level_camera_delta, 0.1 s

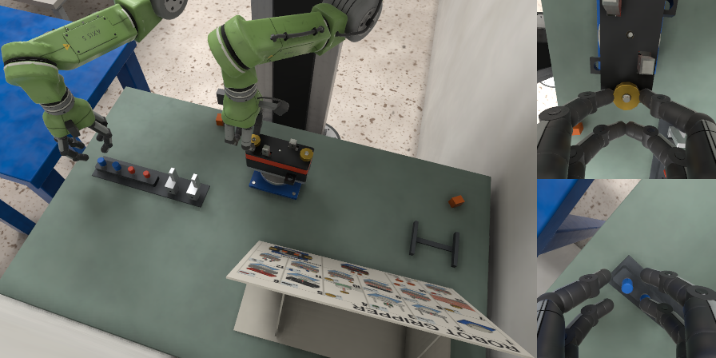R -415 723 485, 0 100 0, 88 0 47, 29, tips 19 -23 146, 18 22 146, -18 22 147, -18 -23 147. L -54 676 476, 0 100 0, -27 0 -96, 23, tips 20 19 146, 18 -20 147, -18 -6 142, -18 5 142. Base. Camera 1603, 0 88 48, 100 1 0

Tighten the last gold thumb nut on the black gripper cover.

R500500500500500500501t500500500i500500500m500500500r500500500 L500501498500486500502t500502500i500500500m500500499r500501499 B500500500
